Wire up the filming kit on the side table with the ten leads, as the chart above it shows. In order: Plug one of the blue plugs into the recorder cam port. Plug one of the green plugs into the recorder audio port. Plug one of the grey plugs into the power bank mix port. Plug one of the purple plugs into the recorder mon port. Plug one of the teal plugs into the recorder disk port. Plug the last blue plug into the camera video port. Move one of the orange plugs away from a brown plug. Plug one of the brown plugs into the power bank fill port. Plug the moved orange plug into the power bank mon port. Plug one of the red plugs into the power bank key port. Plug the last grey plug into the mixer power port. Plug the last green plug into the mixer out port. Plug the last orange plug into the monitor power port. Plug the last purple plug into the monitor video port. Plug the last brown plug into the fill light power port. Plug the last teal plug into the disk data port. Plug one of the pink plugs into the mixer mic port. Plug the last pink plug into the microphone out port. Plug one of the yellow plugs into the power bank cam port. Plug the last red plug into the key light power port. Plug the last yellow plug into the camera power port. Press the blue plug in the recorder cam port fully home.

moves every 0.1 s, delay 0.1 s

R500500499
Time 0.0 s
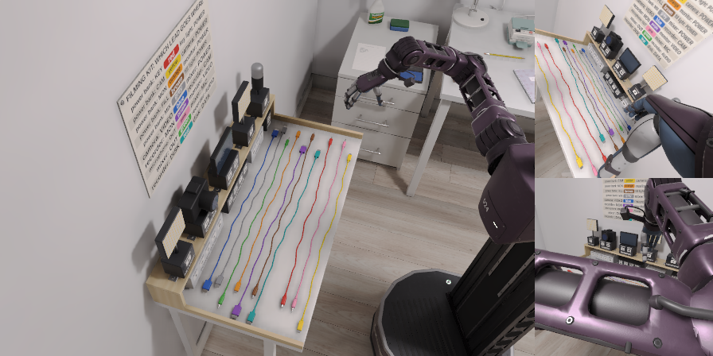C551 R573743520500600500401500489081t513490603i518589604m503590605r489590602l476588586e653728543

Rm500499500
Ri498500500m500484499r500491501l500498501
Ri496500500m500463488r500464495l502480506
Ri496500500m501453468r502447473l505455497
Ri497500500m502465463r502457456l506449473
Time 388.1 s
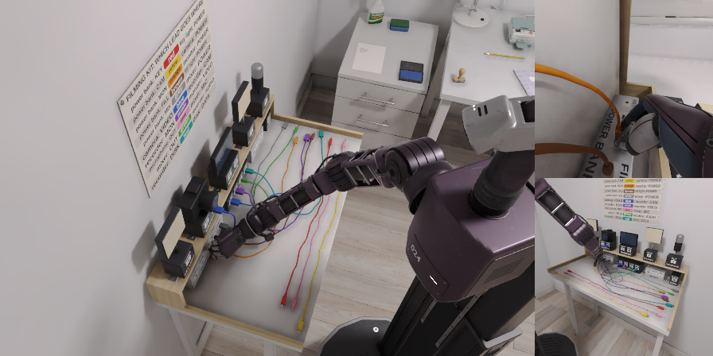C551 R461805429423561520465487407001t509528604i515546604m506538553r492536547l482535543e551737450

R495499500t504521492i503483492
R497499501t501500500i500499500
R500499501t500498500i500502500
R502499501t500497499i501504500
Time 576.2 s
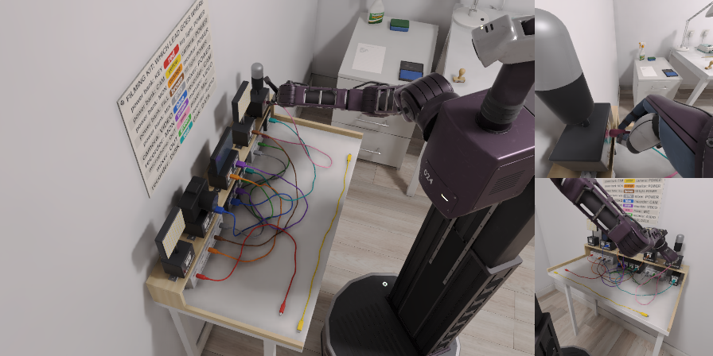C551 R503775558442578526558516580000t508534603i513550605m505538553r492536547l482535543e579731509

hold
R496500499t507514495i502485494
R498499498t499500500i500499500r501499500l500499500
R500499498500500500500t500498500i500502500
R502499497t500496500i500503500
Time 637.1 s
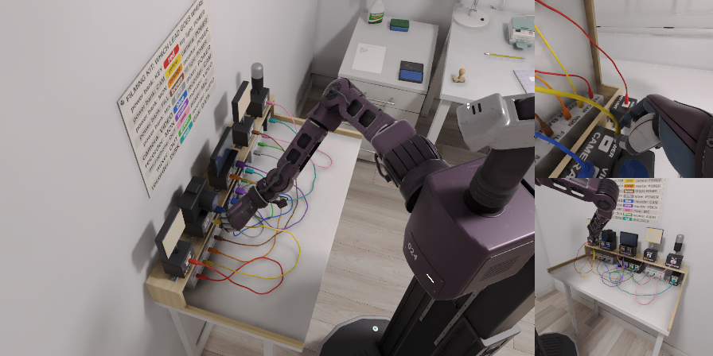C551 R471770431425562525469501405001t511530604i517549606m505538553r492534548l483532545e549700477

hold
R498503500497501500500
R496506500492501501500
R496509501486502502500
R496510503482503503500
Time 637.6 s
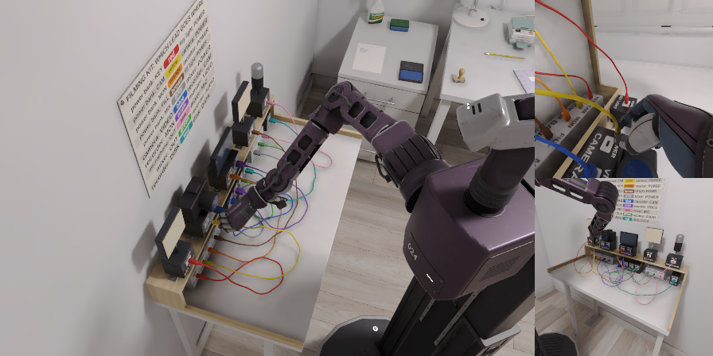C551 R469772431425563521468494405001t511530604i517549606m505538553r492534548l483532545e555708475

R497511504483504503500
R496510503487503502500
R495506501492501501500
R494503500
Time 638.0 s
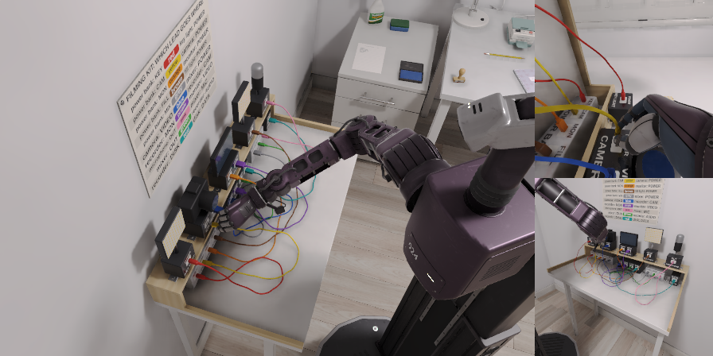C551 R468776433424564511465475410001t511530604i517549606m505538553r492534548l483532545e566725468

hold
hold
hold
hold
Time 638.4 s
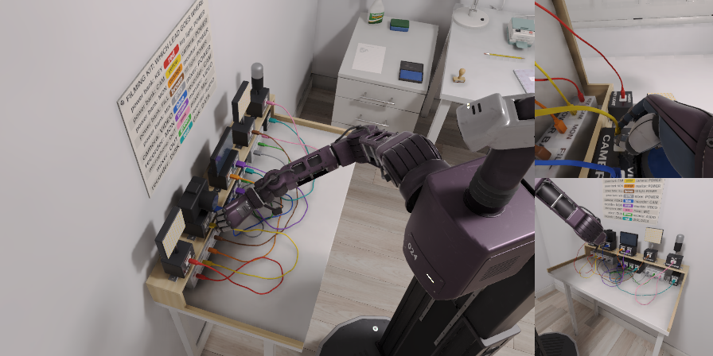C551 R467776433424564509465472411001t511530604i517549606m505538553r492534548l483532545e566728465

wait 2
R500499499500503502500
R500499499501506504500
R500499498501507504500
R500499498501506503500
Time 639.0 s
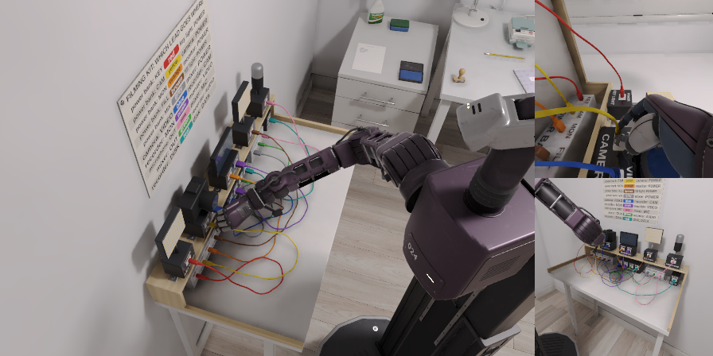C551 R467776433422561514461471412001t511530604i517549606m505538553r492534548l483532545e568730464

hold
hold
hold
hold
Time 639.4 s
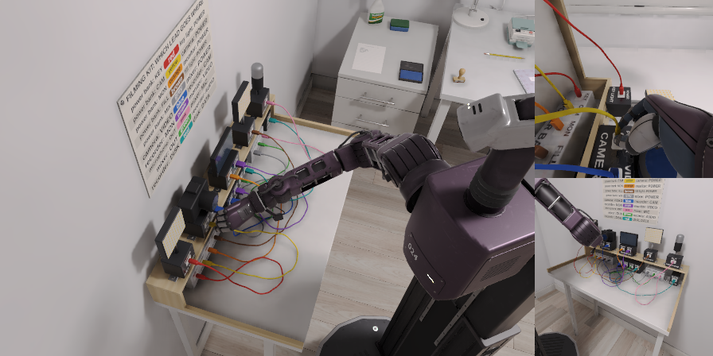C551 R466776433422560517459470414001t511530604i517549606m505538553r492534548l483532545e569730463

R500500499501501501500
R499501499501502501500
R499500499501502501500
R498500500
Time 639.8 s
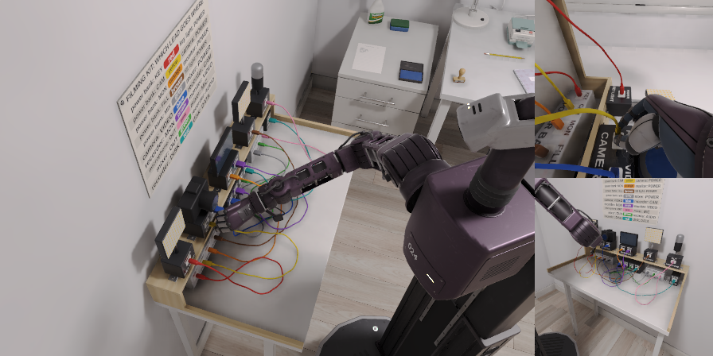C551 R466776433422559519457471414001t511530604i517549606m505538553r492534548l483532545e569731463

R498500500
R497500500
hold
hold
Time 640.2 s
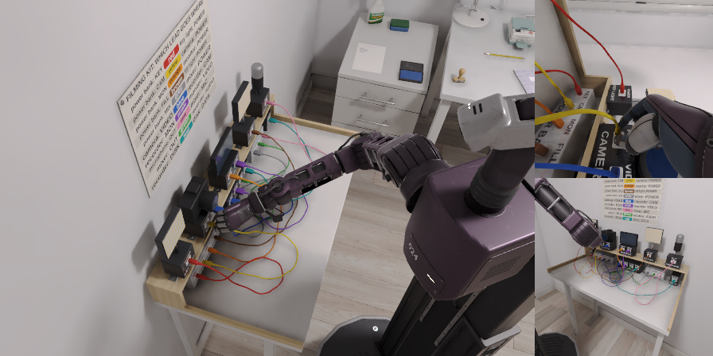C551 R466776433421559519457471414001t511530604i517549606m505538553r492534548l483532545e568731462

hold
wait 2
Rt502506499i498493498m500499509r500499507l499501504
Rt503515495i499484494m500499506r500500505l499502502
R498499500t504525489i502474487m500500502r499501501l500502500
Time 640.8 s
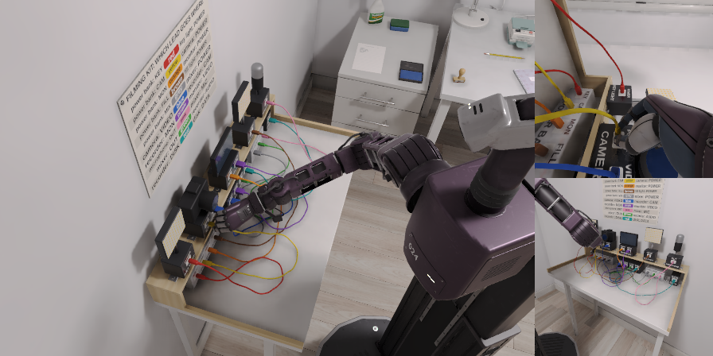C551 R466776433421559519457471414001t511529604i514550606m505537559r492534553l482532548e568731462

R497499500t506532483i506469482m500500497r500500498l501501498
R496500501t506534481i507469481r500500498
R495500501m500500497r500500498l500500498
Rr500500498
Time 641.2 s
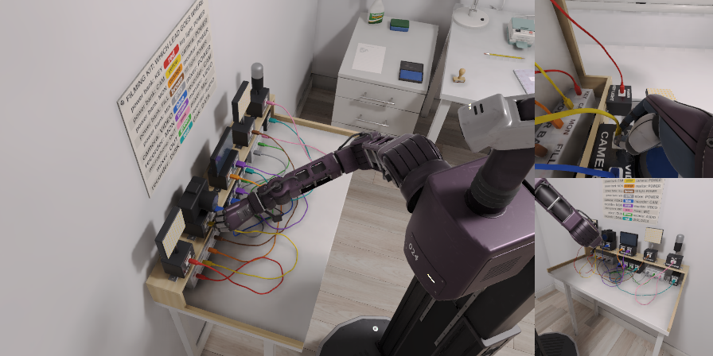C551 R466776433421559519457471414000t510530604i514548605m505537556r492534551l482533546e568731462

R495500502t506533482m500500498r500500498l500500498
R495500502
Rm500501498r500501498l500501499
hold
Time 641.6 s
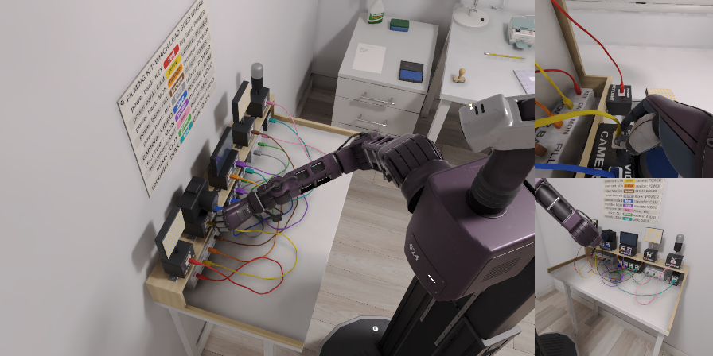C551 R465776433421559519457471414000t508530604i514548605m505537554r492534548l482534544e568731462

hold
hold
R494500500501500500500
Rt510532483r499501499l500501499
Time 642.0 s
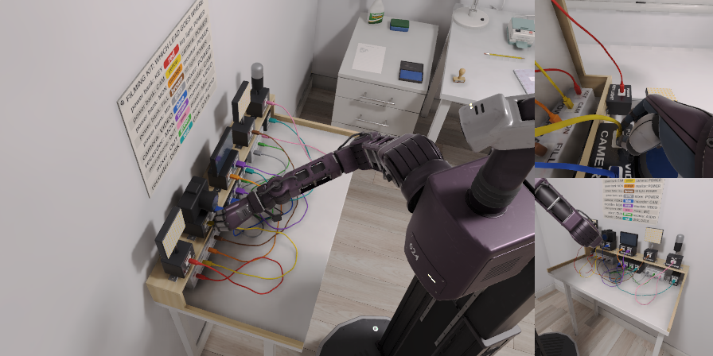C551 R465776433421559519457471414000t507530604i514548605m505538553r492535548l482534543e568731462

R493500501502500500500
R493501501
R492501501502501500500
R492501501502501499500t510533482i506472483
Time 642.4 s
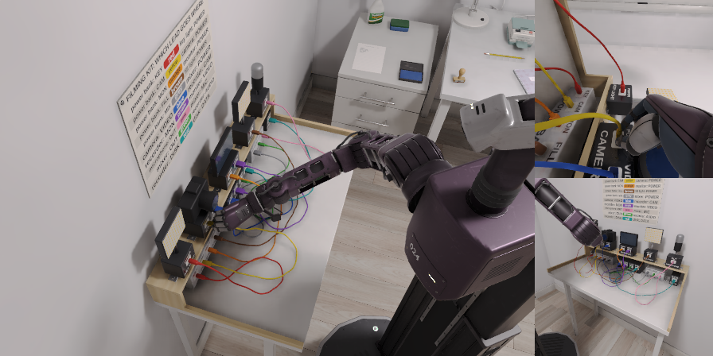C551 R465776433421559520457472414000t507530604i514547605m505538553r491536547l482535543e566731463

hold
R495500501501500500500
R495500501
hold
hold
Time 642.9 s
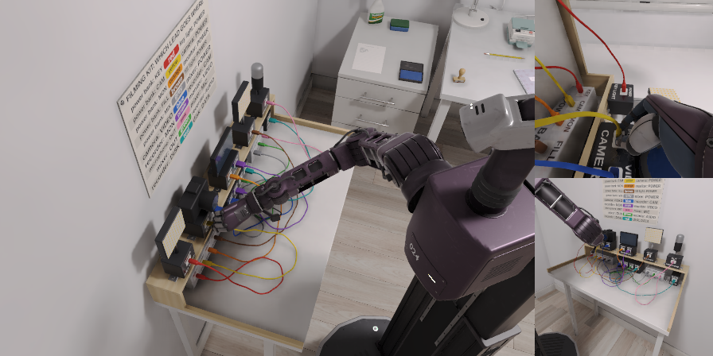C551 R464777433422559521457474414000t508530604i514547605m505538553r491536547l481535543e565729464

R496499501t505518493i503484493
R497499501t500501500i500499500
R498499501t500498500i499502500
R500498501500500500500t499496500i499504500
R503497499t501494500i499505500m500500502r500500501l500500501
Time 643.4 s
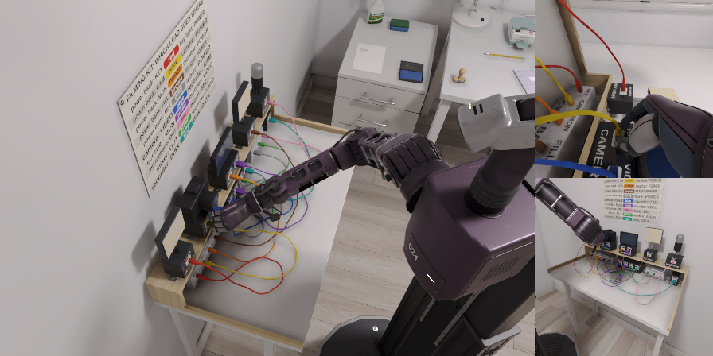C551 R464776434422559521457474414005t508527604i514551605m505538553r491536547l481535543e565729464

R508494497t503495500i499506500m500497504r500498505l501497503
R515488494m500498506r500499504l500499503
R522483491t503500500i499501500m500500503r500498504l501499505
R531478488m500500502r500500504l500499504
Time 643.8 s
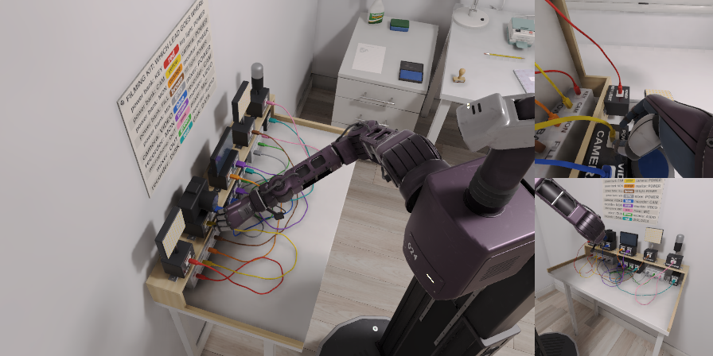C551 R469772432422559521457474414011t511523604i513557605m505536558r491534551l482534546e568723469

R537476486m500501503r500500504
R533480488l500500501e515475515
R523486491t501500500m500501503l501500501e510483509
R511493495
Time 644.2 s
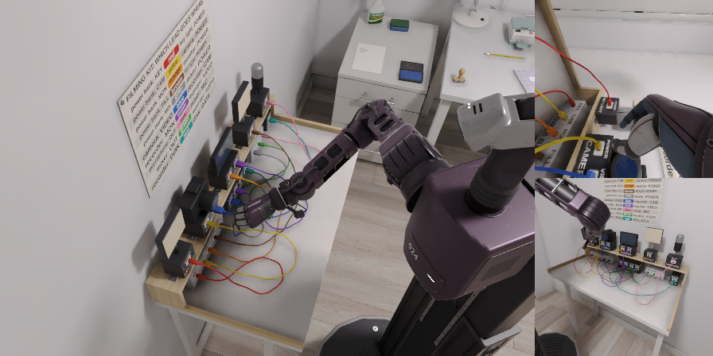C551 R482764428422559521457474414010t512523604i513556605m506537561r491534555l482533549e573713475

Rm500500502
hold
hold
hold
R506499496501499499500t500493500i500506500
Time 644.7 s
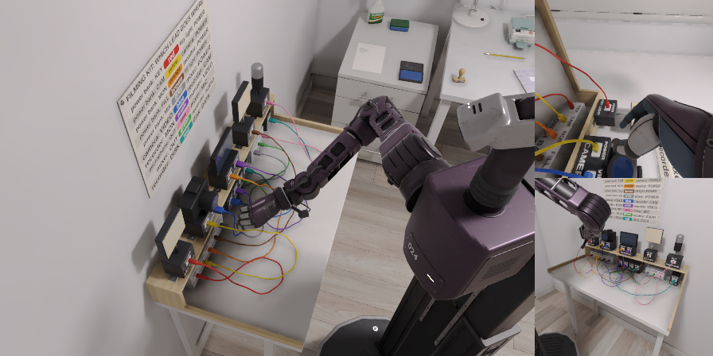C551 R483763428422559521457474414010t513523604i513556605m506537562r491534555l482533550e574713476

R513499493502498498500t500485500i500515500
R524498488504497495500
R534497484506495493500t500491500
R543495479508493490500
